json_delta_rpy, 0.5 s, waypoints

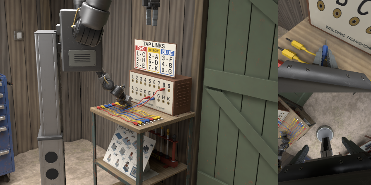R 379 -77 1444, 0 0 -100, 0 -100 0, 110. L 406 646 815, 52 56 -64, 73 -68 0, 17. Base. Camera 1 -1576 1510, 20 94 -26, 98 -21 2

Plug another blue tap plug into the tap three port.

{"right": {"position": {"x": 0.4, "y": 0.5, "z": -0.9}}, "left": {"position": {"x": -23.7, "y": -15.4, "z": 40.0}, "grip": 0.00}, "base": {"forward": 0.6, "left": 0.0, "turn_left": -0.1}}
